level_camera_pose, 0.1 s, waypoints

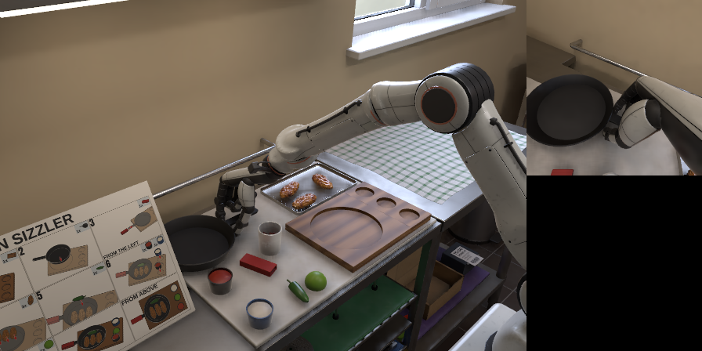R -85 757 1054, -23 94 -23, -69 1 73, 20, tips 21 37 177, 22 95 178, 9 62 105, -14 57 94, -30 56 84. Base. Camera 798, 0 50 87, 100 0 0
R479689514477594477431501573020t500500500i500500500m500500500r500500500l500500500 B500500500

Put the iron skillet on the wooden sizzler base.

R479690513476594477431500573018t500503500i500498500l500500499
